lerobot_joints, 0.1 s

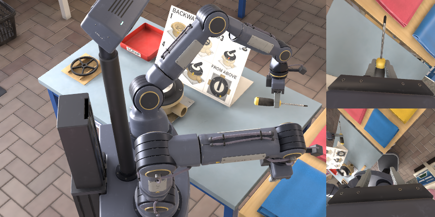R joints 5 1 5 89 0 90 0, 382 -241 424, 0 35 -94, 0 -94 -35, 56. L joints 8 47 -6 74 -2 57 -27, 564 272 124, 0 -23 -97, -28 -93 22, 26. Torso joints 566. Base. Camera 67 -1025 1540, 3 68 -73, 99 -10 -5
{"right_j1.pos": 4.8, "right_j2.pos": 1.5, "right_j3.pos": 4.6, "right_j4.pos": 88.5, "right_j5.pos": 0.4, "right_j6.pos": 90.2, "right_j7.pos": -0.2, "right_grip.pos": 51, "left_j1.pos": 8.1, "left_j2.pos": 47.3, "left_j3.pos": -6.4, "left_j4.pos": 74.4, "left_j5.pos": -2.4, "left_j6.pos": 57.0, "left_j7.pos": -27.3, "left_grip.pos": 24, "t1.pos": 565.6, "forward.pos": 0.0, "left.pos": 0.0, "turn_left.pos": 0.0}

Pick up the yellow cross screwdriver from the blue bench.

{"right_j1.pos": 4.3, "right_j2.pos": 3.6, "right_j3.pos": 5.2, "right_j4.pos": 89.2, "right_j5.pos": 4.9, "right_j6.pos": 87.2, "right_j7.pos": 0.6, "right_grip.pos": 51, "left_j1.pos": 5.3, "left_j2.pos": 44.1, "left_j3.pos": -6.2, "left_j4.pos": 80.0, "left_j5.pos": 2.6, "left_j6.pos": 56.1, "left_j7.pos": -17.0, "left_grip.pos": 0, "t1.pos": 565.6, "forward.pos": 0.0, "left.pos": 0.0, "turn_left.pos": 0.0}
